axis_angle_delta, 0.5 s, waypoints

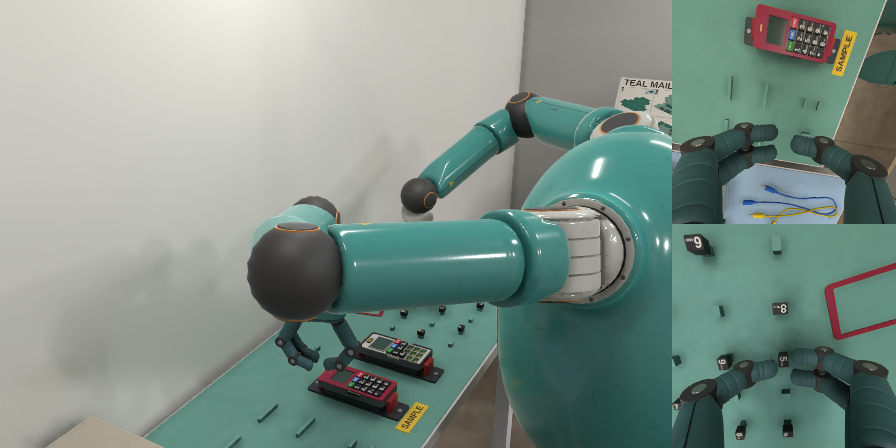R 402 -213 814, 0 2 -100, 100 -1 0, 12, tips 0 -15 129, 12 15 131, -12 13 130. L 347 249 941, -1 0 -100, -99 -14 1, 12, tips 0 15 130, 12 -14 130, -12 -14 130. Base. Camera -147 1015 1555, 48 -79 -39, -86 -51 -2

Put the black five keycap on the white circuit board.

right position: 0.0 0.0 0.0; gripper: 0.0; thumb: 0.0 0.6 0.0; index: 0.0 -0.8 -0.1; middle: 0.0 -0.7 0.0
left position: 0.0 0.0 0.0; gripper: 1.1; thumb: 0.0 0.1 0.0; index: 0.0 -0.1 0.0; middle: 0.0 0.1 0.0
